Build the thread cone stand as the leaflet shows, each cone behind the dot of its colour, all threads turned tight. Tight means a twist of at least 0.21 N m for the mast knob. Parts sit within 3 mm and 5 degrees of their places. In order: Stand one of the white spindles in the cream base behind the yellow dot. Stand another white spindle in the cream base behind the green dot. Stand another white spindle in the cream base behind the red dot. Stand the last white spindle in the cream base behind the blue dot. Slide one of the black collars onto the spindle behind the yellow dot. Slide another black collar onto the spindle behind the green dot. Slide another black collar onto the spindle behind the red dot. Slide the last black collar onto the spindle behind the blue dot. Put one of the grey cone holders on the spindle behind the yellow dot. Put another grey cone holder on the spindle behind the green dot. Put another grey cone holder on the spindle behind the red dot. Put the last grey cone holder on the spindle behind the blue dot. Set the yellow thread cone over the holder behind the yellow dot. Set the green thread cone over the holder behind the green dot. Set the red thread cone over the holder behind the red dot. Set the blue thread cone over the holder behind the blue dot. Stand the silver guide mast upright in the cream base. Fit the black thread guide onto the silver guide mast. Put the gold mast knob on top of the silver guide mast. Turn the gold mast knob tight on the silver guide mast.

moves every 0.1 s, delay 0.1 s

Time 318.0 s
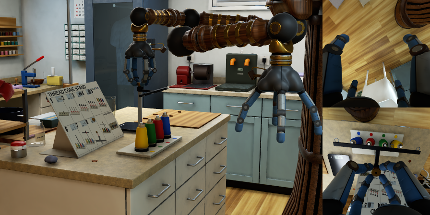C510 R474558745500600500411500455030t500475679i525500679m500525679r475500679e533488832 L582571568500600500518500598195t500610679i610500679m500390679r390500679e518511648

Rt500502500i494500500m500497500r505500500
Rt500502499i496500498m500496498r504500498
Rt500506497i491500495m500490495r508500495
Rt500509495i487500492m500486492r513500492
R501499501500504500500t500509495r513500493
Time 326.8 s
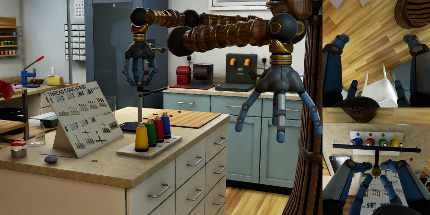C510 R474559745500600500412500453041t500470679i530500679m500530679r470500679e533489832 L582571568500600500518500598195t500610679i610500679m500390679r390500679e518511648

R501499500500494500500
hold
Rt500503500i496500500m500496500r504500500
Rt500504500i495500500m500495500r505500500
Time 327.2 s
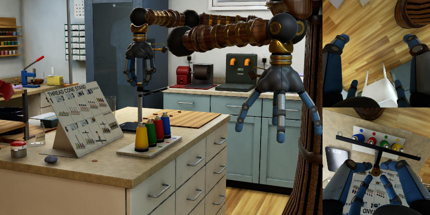C510 R474559745500600500418500442041t500470679i530500679m500530679r470500679e533490832 L582571568500600500518500598195t500610679i610500679m500390679r390500679e518511648

Rt500504500i495500500m500495500r505500500
Rt500504500i495500500m500494500r506500500
Rt500504500i495500500m500494500r506500500
Rt500504500i495500500m500494500r506500500
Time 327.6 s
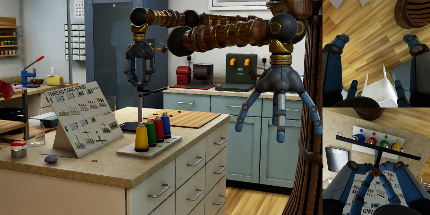C510 R474559745500600500418500442029t500476679i524500679m500524679r476500679e533490832 L582571568500600500518500598195t500610679i610500679m500390679r390500679e518511648

Rt500502500i497500499m500497499r501500499
Rt500503498i495500497m500494497r506500497
Rt500506496i490500494m500489494r511500494
Rt500509495i486500493m500486492r515500492
R502499501499506500500
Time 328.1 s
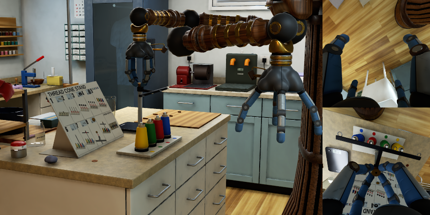C510 R474559745500600500418500442025t500477678i522500679m500521679r478500679e533490832 L582571568500600500518500598195t500610679i610500679m500390679r390500679e518511648

R502499501499523500500t500508496
R502499501500539500500r513500493
R502499501500546500500e499501496
R502499501500547500500
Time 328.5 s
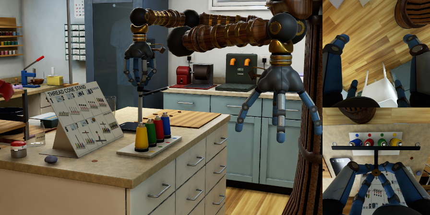C510 R474559745500600500404500472024t500478678i522499679m501521679r479500679e533489832 L582571568500600500518500598195t500610679i610500679m500390679r390500679e518511648

R501499501500547500500
R501499501500546500500
R502499501500546500500
R502499501500546500500
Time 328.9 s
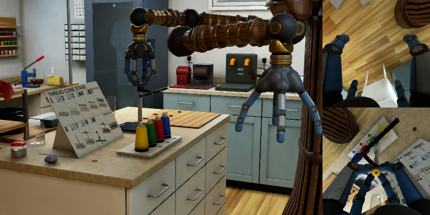C510 R474559745500600500409500542024t500478678i522499679m501521678r479500679e533488832 L582571568500600500518500598195t500610679i610500679m500390679r390500679e518511648

R501499501500546500500
R501499501500547500500
R502499501500547500500m499488494e499500496
R502499501500546501500
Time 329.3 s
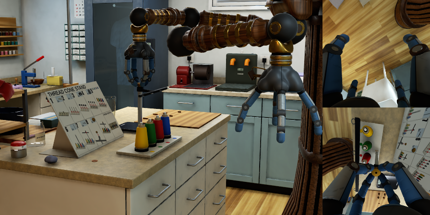C510 R474559745500600500460500591024t500478678i522499679m501521678r479500679e533486832 L582571568500600500518500598195t500610679i610500679m500390679r390500679e518511648

R502499501500546501500
R502499501500546500500
R502499501500546500500e500493495
R501499501500547500500
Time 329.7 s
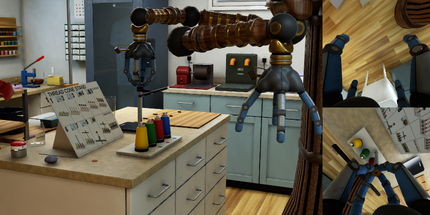C510 R474559745500600500529500596024t500478678i522499679m500521679r479500679e534485832 L582571568500600500518500598195t500610679i610500679m500390679r390500679e518511648

R502499501499547500500
R502499501499546500500
R501499501500546500500
R501499501500546500500
